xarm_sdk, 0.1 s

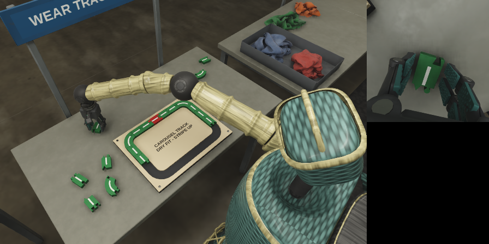R 975 103 29, 0 0 -100, 83 56 0, 57. Base. Camera 83 425 1090, 42 -47 -78, -75 -67 0
arm.set_servo_cartesian([974.6, 102.6, 28.9, 179.9, 0.0, 124.4])
arm.set_gripper_position(432)
base.move(0.0, 0.0, 0.0)

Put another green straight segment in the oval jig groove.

arm.set_servo_cartesian([974.8, 102.5, 24.6, 179.9, 0.0, 124.4])
base.move(0.2, 0.0, 0.0)
